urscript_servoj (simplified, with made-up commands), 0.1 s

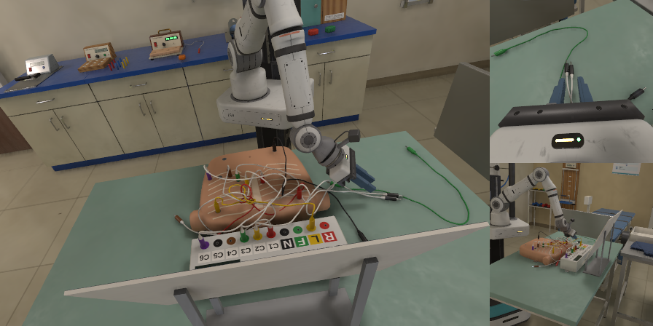R joints -42 48 111 103 42 28, 395 498 836, -13 75 -64, 99 17 -1, 24. Torso joints 499. Base. Camera 992 486 1374, -67 -41 -62, -42 90 -14
servoj([-0.7367, 0.8319, 1.9358, 1.7905, 0.7252, 0.4960])
rq_move(200)
set_torso([0.499])
set_base([0.000, 0.000, 0.0000])

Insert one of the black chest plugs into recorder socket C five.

servoj([-0.7480, 0.8530, 1.9069, 1.7507, 0.7408, 0.5803])
rq_move(211)
set_base([0.000, 0.000, 0.0002])
